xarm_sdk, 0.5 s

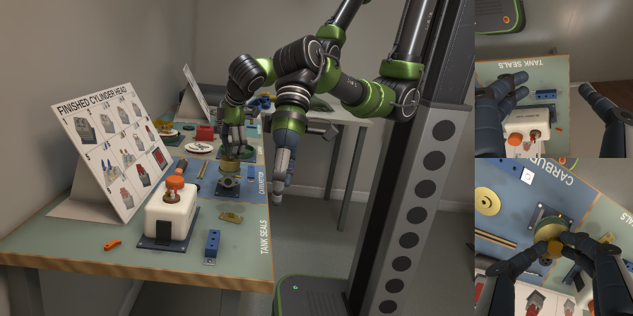R 480 169 119, -6 6 -100, -54 84 9, 16, tips 0 -17 144, 12 16 146, -12 17 146. L 371 502 177, 0 0 -100, 17 99 0, 68, tips 0 43 145, 12 -42 147, -12 -42 147. Base. Camera 442 1057 426, 2 -94 -34, -99 -5 9
right.set_servo_cartesian([479.7, 169.1, 119.0, 175.1, -1.0, -147.0])
right.set_gripper_position(108)
right.move_thumb(0.0, -16.6, 143.7)
right.move_index(11.5, 16.5, 145.7)
right.move_middle(-11.5, 16.6, 145.7)
left.set_servo_cartesian([370.6, 501.7, 176.6, 179.8, -0.1, 170.1])
left.set_gripper_position(461)
left.move_thumb(0.0, 43.2, 145.4)
left.move_index(11.5, -42.4, 146.8)
left.move_middle(-11.5, -42.2, 146.7)
base.move(0.0, 0.0, 0.0)

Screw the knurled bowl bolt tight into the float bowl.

right.set_servo_cartesian([482.8, 172.7, 119.1, 175.8, 0.2, -70.6])
right.set_gripper_position(85)
right.move_thumb(0.0, -12.8, 142.8)
right.move_index(11.5, 17.0, 146.4)
right.move_middle(-11.5, 16.5, 146.2)
left.set_servo_cartesian([370.8, 502.3, 176.2, 179.8, 0.0, 170.1])
left.set_gripper_position(464)
left.move_thumb(0.0, 43.4, 145.4)
left.move_index(11.5, -42.7, 146.8)
left.move_middle(-11.5, -42.6, 146.7)
base.move(0.0, 0.2, 0.0)
